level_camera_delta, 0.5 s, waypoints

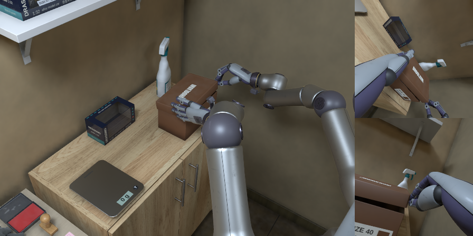R 201 852 1246, -68 69 24, -50 -68 54, 0, tips 16 47 137, 23 59 138, 6 57 138, -12 56 134. L 114 793 1052, 25 5 97, 86 -47 -20, 33, tips 61 -114 82, 33 -158 106, 5 -170 111, -22 -160 105. Camera 1007, 2 65 76, 100 -3 0

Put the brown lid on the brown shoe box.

R511510499498499503500t500504499i500497499m500499500r499501500 L517504504502502503499t499500500i500500500m500503503r501505506
